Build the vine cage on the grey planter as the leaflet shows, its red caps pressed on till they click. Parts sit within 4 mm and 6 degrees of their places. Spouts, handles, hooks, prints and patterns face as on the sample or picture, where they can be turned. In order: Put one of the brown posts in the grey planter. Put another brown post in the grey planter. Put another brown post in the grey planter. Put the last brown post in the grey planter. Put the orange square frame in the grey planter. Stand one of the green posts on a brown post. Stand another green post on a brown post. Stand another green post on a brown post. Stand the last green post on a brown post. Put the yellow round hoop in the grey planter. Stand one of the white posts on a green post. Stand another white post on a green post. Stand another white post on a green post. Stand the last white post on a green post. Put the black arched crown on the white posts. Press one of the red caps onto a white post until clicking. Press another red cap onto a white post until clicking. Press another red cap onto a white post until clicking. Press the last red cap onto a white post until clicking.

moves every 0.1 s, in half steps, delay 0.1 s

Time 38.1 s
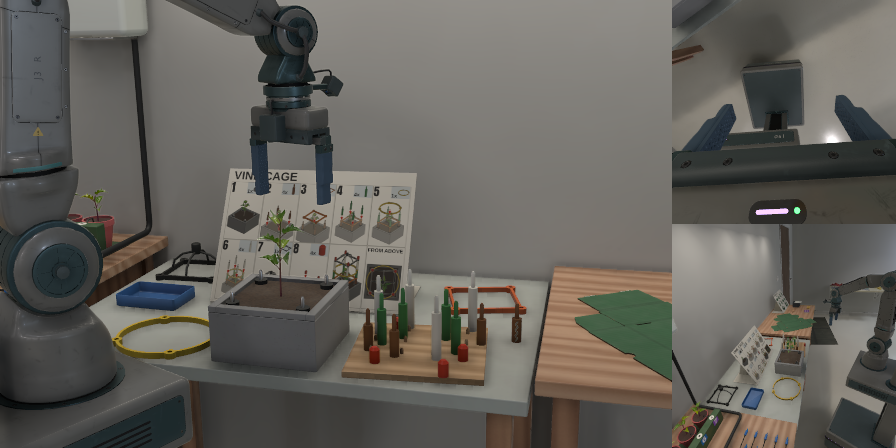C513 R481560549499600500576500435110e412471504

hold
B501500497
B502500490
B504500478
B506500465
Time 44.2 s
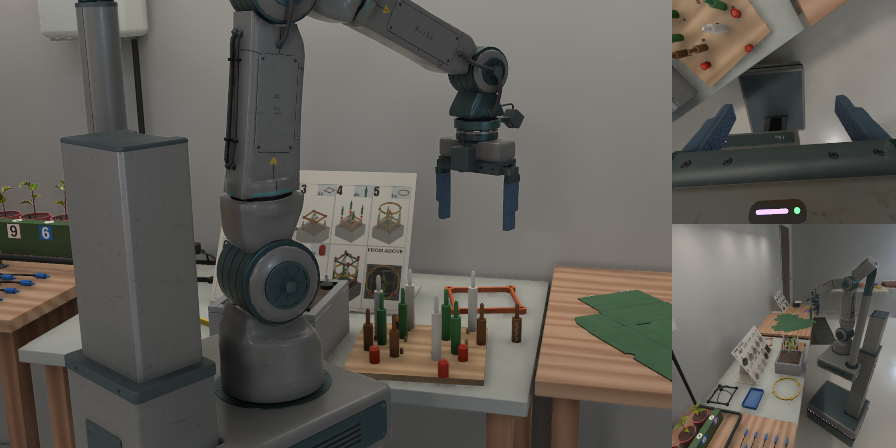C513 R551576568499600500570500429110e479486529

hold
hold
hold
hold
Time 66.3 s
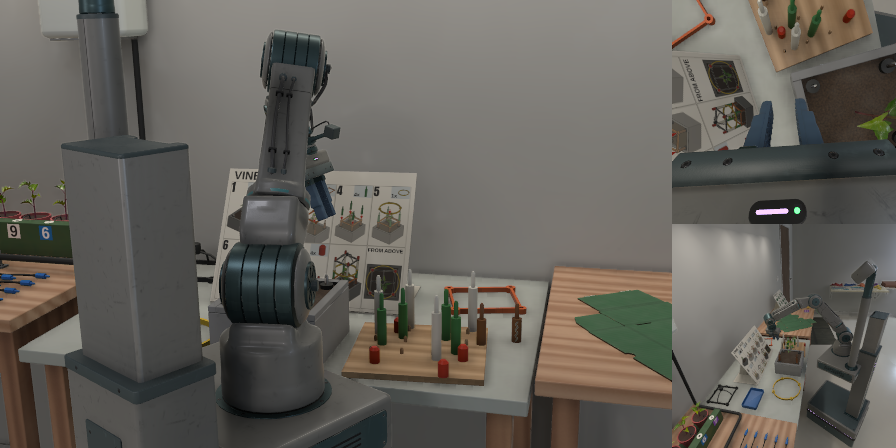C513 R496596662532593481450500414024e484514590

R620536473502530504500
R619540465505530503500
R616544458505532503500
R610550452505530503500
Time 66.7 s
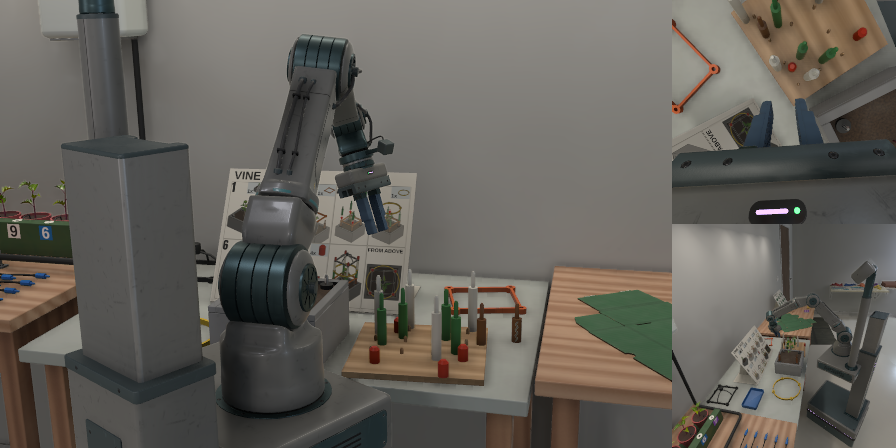C513 R521603657525594476432500427024e495516589

R605558448505530503500e559512487
R594562448505526503500
R579570448503520502500
R553566461502512501500
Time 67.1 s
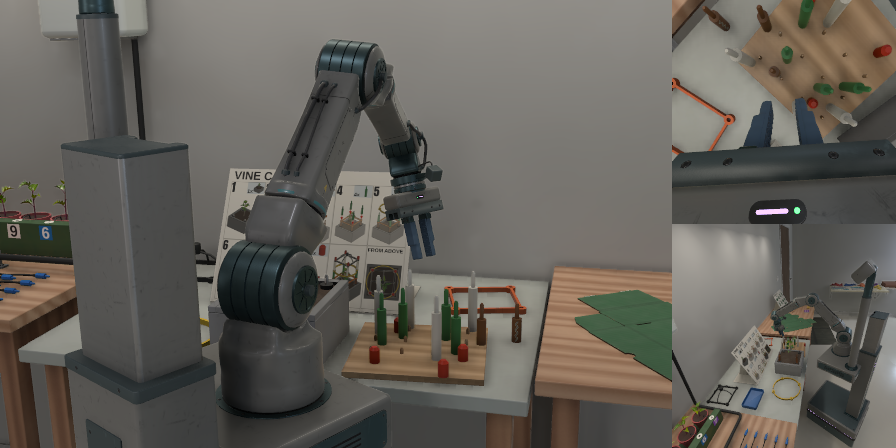C513 R543614646517595475418500443024e506518587

R527552478
R510532492
hold
hold
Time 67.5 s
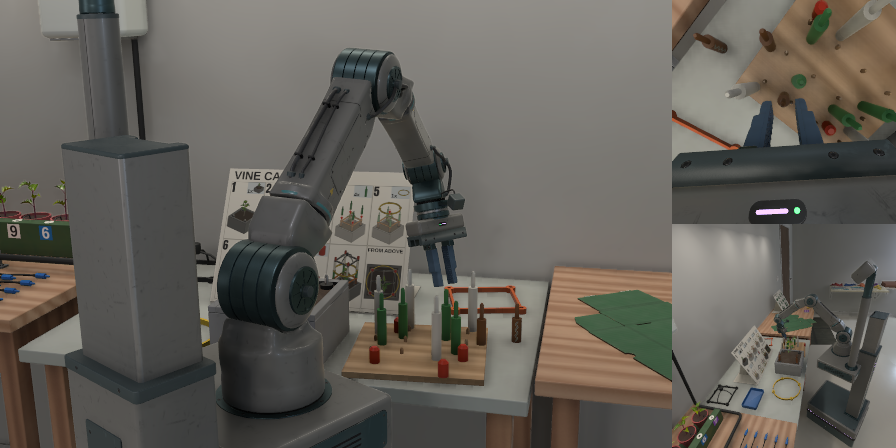C513 R550625640515596475415500447024e511521587

hold
hold
R499512502
R501524503
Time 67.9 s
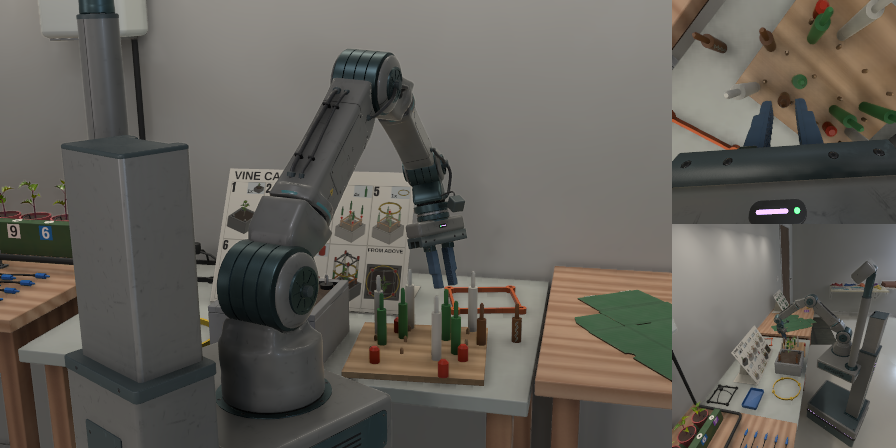C513 R550626640515596475415500447024e511521588

R502536501500502500500
R502538501
R500534500
R500528500
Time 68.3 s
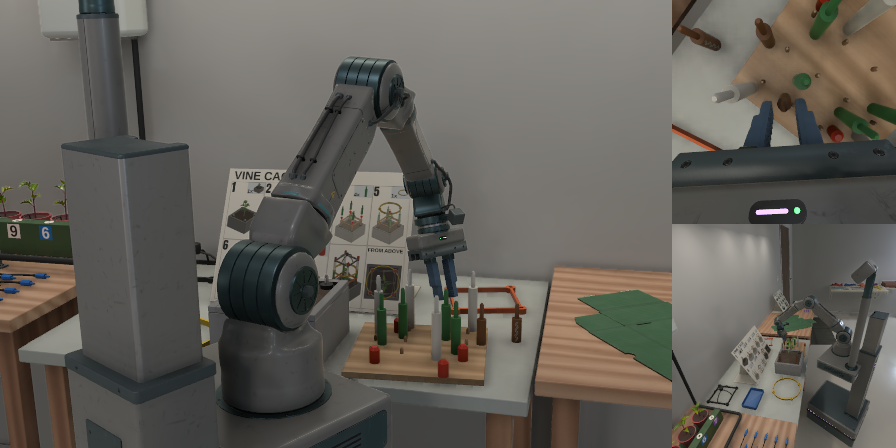C513 R550633641515596475415500448024e512525590

R500518500
R500510500
hold
hold
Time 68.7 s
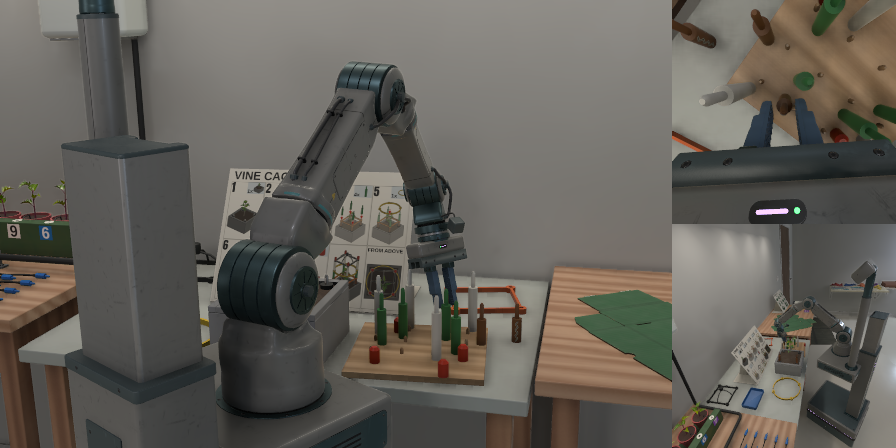C513 R550636641515596475415500448024e512527592

R500498500500500500476
hold
R500500500
hold
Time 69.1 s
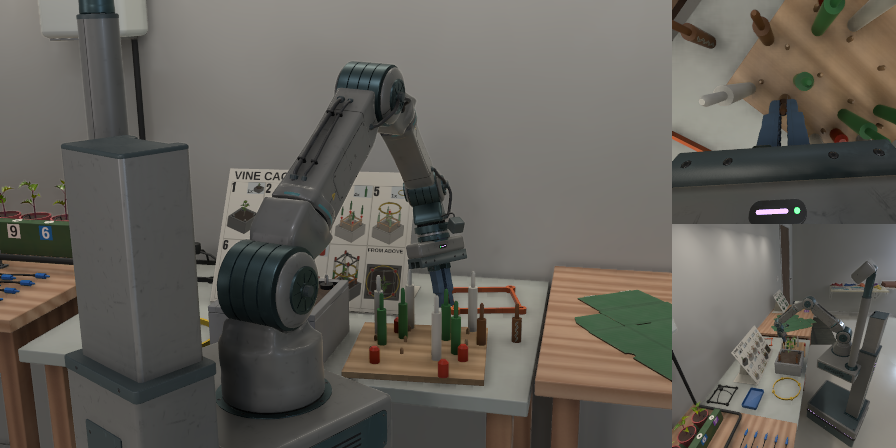C513 R550636641515596475415500448006e512527592

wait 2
R500484500
R498464499500496500500
R494436498500482500500e490462469
R487418494500466500500e484448455
